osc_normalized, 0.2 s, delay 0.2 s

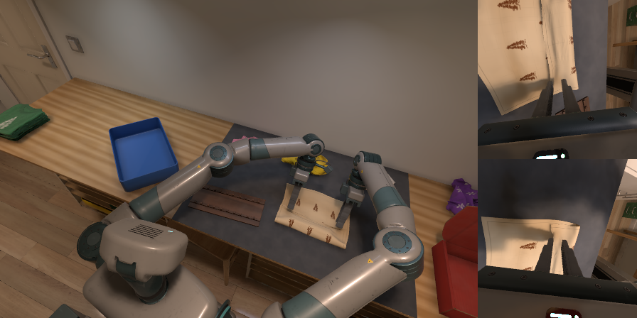R 622 -348 948, -42 -6 -91, -90 -13 42, 19. L 597 -159 948, -42 -6 -91, -90 -14 42, 20. Base. Camera -1 -242 1820, 59 33 -74, 52 -85 3

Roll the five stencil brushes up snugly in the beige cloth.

[-0.010, 0.012, 0.029, 0.009, -0.101, 0.001, 0.54, -0.028, 0.057, 0.033, 0.010, -0.103, 0.000, 0.68, 0.000, 0.000, 0.000]
